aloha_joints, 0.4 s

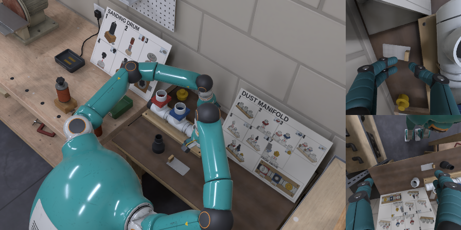R joints 9 142 65 99 -34 107 149, 318 -193 338, 0 0 -100, 0 100 0, 126, tips 0 -75 146, 12 74 147, -12 74 147. L joints 124 48 -85 76 -85 81 -130, 637 86 80, 22 -2 -98, -97 9 -22, 22, tips 0 19 144, 12 -20 145, -12 -20 145. Torso joints 386. Base. Camera -270 -711 1478, 43 49 -76, 78 -62 4
[2.172, 0.833, -1.484, 1.320, -1.478, 1.406, -2.270, 0.18, 0.000, 0.019, 0.144, 0.012, -0.020, 0.145, -0.012, -0.020, 0.145, 0.161, 2.474, 1.129, 1.736, -0.585, 1.867, 2.599, 1.00, 0.000, -0.075, 0.146, 0.012, 0.074, 0.147, -0.012, 0.074, 0.147, 0.386, 0.000, 0.000, 0.000]

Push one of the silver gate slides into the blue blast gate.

[2.159, 0.833, -1.482, 1.332, -1.496, 1.385, -2.293, 0.23, 0.000, 0.024, 0.145, 0.012, -0.023, 0.146, -0.012, -0.023, 0.146, 0.162, 2.474, 1.129, 1.734, -0.585, 1.868, 2.599, 1.00, 0.000, -0.075, 0.146, 0.012, 0.074, 0.147, -0.012, 0.074, 0.147, 0.386, 0.000, 0.000, 0.000]
